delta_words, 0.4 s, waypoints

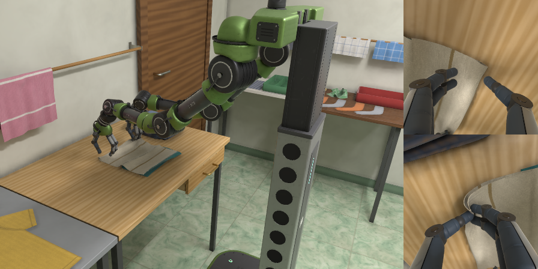R -315 792 1687, -1 100 1, 78 1 -63, 0, tips 0 -4 141, 12 8 145, -12 5 144. L -419 790 1519, 6 100 -3, -96 7 28, 47, tips 0 33 146, 12 -32 147, -12 -32 147. Base. Camera 1631, 2 41 91, 100 -5 0

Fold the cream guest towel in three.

R right 0 tipaway 0t500515491i500483492m500487493 L left 1 down 8 tipaway 0 close 1t500500500i500500500m500500500 B500500500
